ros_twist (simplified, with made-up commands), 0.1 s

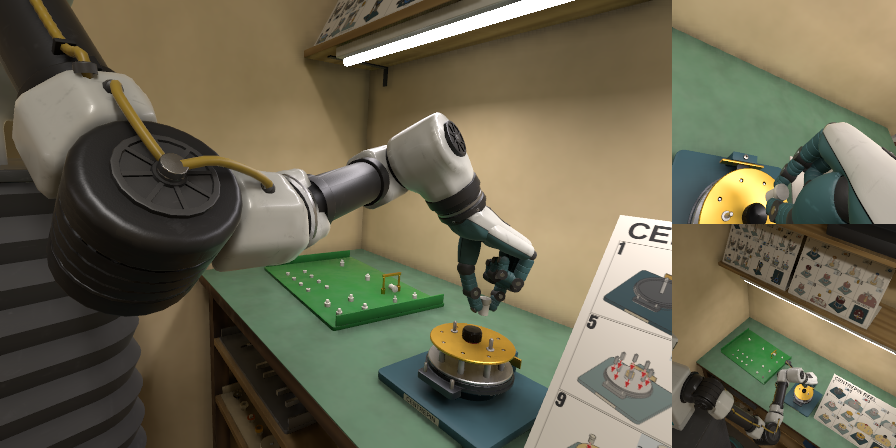R 439 -499 133, 0 0 -100, 78 -63 0, 1, tips 15 35 124, 16 58 125, 6 45 63, -10 42 56, -22 41 51. Base. Camera -58 -657 323, 74 64 -19, 66 -75 4

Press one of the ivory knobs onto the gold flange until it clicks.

twist: {linear: {x: -0.043, y: -0.037, z: -0.037}, angular: {x: 0.02, y: 0.03, z: -0.06}}
gripper: {position: 0.000}
thumb: {thumb_x: 0.000, thumb_y: 0.000, thumb_z: 0.000}
index: {index_x: 0.000, index_y: 0.000, index_z: 0.000}
middle: {middle_x: 0.000, middle_y: 0.000, middle_z: 0.000}
ring: {ring_x: 0.000, ring_y: 0.000, ring_z: 0.000}
little: {little_x: 0.000, little_y: 0.000, little_z: 0.000}
cmd_vel: {linear: {x: 0.000, y: 0.000}, angular: {z: 0.00}}
